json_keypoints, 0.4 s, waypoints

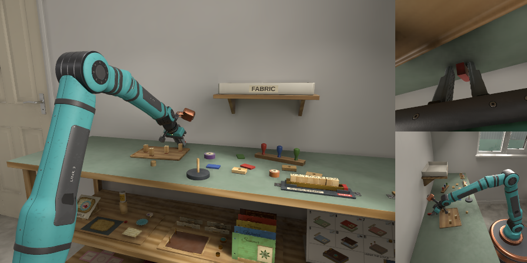R 935 -119 817, 60 -19 -78, 30 95 0, 24. Base. Camera -366 -519 1163, 95 22 -20, 23 -97 -1
{"arm": {"points": [863.1, -96.3, 910.1, 928.7, -140.2, 817.1, 941.8, -98.2, 816.9]}, "base": [0.0, 0.0, 0.000]}

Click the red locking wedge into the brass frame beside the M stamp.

{"arm": {"points": [854.8, -108.3, 918.1, 924.1, -140.2, 824.8, 930.7, -121.3, 825.5]}, "base": [-0.1, 0.1, 0.000]}
